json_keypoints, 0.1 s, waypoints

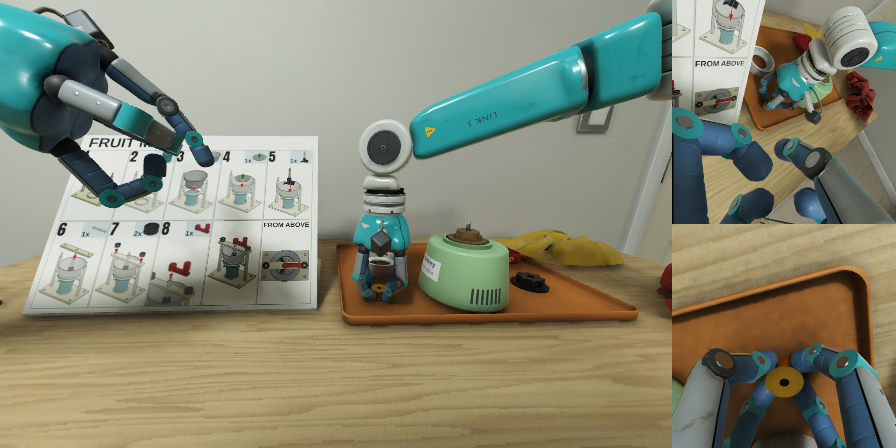R 487 -97 18, 0 0 -100, 88 47 0, 18, tips 0 -15 122, 16 0 122, 0 16 122, -16 0 122. L 394 106 217, 45 -76 -47, 23 -41 88, 6, tips 0 0 123, 19 0 91, 0 -19 91, -19 0 91. Base. Camera 170 -6 206, 97 -7 -24, -7 -100 0
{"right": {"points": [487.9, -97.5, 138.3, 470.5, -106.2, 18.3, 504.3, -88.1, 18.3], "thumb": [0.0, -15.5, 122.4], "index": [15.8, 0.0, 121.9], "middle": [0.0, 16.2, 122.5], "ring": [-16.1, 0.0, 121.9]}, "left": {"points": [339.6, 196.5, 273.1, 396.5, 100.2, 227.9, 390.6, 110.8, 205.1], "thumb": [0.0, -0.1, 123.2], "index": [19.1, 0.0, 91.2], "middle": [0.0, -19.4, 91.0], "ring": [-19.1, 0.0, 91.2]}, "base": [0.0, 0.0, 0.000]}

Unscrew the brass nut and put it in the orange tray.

{"right": {"points": [488.1, -97.8, 138.1, 476.5, -103.2, 18.2, 498.6, -91.7, 18.1], "thumb": [0.0, -13.0, 121.4], "index": [12.4, 0.0, 120.4], "middle": [0.0, 12.2, 121.0], "ring": [-12.6, 0.0, 120.4]}, "left": {"points": [339.2, 196.6, 273.0, 396.1, 100.3, 227.7, 390.2, 110.8, 205.2], "thumb": [0.0, -0.5, 123.6], "index": [19.2, 0.0, 91.1], "middle": [0.0, -19.6, 91.6], "ring": [-19.2, 0.0, 91.1]}}
